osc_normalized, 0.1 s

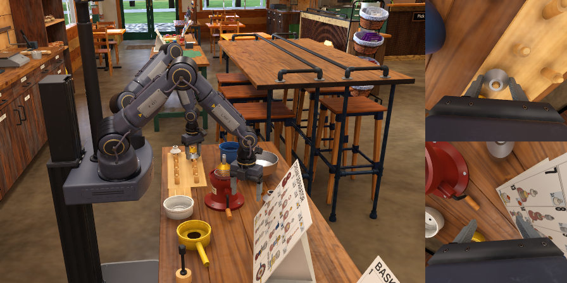R 522 -259 882, 0 0 -100, 80 -60 0, 89. L 365 362 779, 0 0 -100, -86 -52 0, 57. Base. Camera 272 -1530 1602, 9 93 -37, 99 -11 -2

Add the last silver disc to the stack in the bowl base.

[0.000, 0.000, 0.000, 0.000, 0.000, 0.000, -0.61, 0.001, 0.000, 0.045, 0.000, 0.000, 0.000, 0.05, 0.000, 0.000, 0.000]
